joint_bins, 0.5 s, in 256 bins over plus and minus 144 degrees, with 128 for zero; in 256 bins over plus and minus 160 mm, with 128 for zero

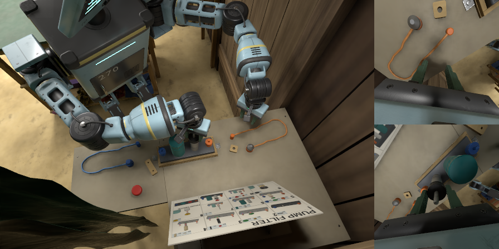R joints 113 0 -86 69 86 -93 128, 534 49 147, 0 0 -100, -86 -50 0, 44. L joints 117 40 -104 75 -86 78 135, 600 299 85, 1 2 -100, -98 -18 -1, 44. Torso joints 420. Base. Camera 813 -169 889, -40 27 -87, 64 76 -6

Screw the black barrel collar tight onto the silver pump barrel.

128 128 128 128 128 128 129 137 128 128 128 128 128 128 128 103 127 128 128 128
